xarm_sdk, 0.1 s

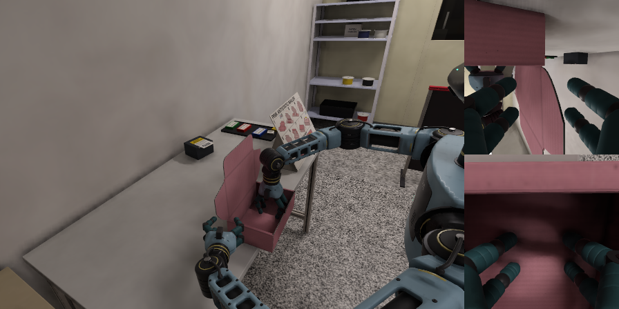R 532 -35 837, 0 0 -100, -99 -11 0, 45, tips 19 -32 130, 19 29 130, -19 33 131, -19 -32 130. L 568 201 935, 46 -85 -26, 88 48 0, 51, tips 19 34 131, 19 -34 131, -19 -34 131, -19 34 131. Base. Camera 201 662 1501, 51 -72 -48, -83 -56 -5
right.set_servo_cartesian([531.9, -35.3, 836.7, 179.9, 0.1, -83.7])
right.set_gripper_position(344)
right.move_thumb(18.8, -32.5, 130.3)
right.move_index(18.6, 28.9, 130.2)
right.move_middle(-18.6, 33.0, 130.5)
right.move_ring(-18.6, -32.1, 130.2)
left.set_servo_cartesian([568.5, 200.9, 935.0, -179.7, 75.1, 118.7])
left.set_gripper_position(389)
left.move_thumb(18.5, 33.8, 130.9)
left.move_index(18.6, -33.6, 131.0)
left.move_middle(-18.6, -33.6, 131.1)
left.move_ring(-18.6, 33.9, 131.0)
base.move(0.0, 0.0, 0.0)

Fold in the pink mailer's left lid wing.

right.set_servo_cartesian([532.0, -35.4, 824.7, 179.9, 0.2, -83.7])
right.set_gripper_position(378)
right.move_thumb(18.8, -33.6, 131.6)
right.move_index(18.6, 32.9, 131.2)
right.move_middle(-18.6, 32.1, 131.5)
right.move_ring(-18.6, -33.7, 130.6)
left.set_servo_cartesian([563.5, 165.6, 934.5, -181.0, 75.0, 117.6])
left.move_index(18.6, -33.0, 131.1)
left.move_middle(-18.6, -33.9, 131.2)
left.move_ring(-18.6, 33.5, 131.0)
base.move(-0.1, 0.0, 0.0)
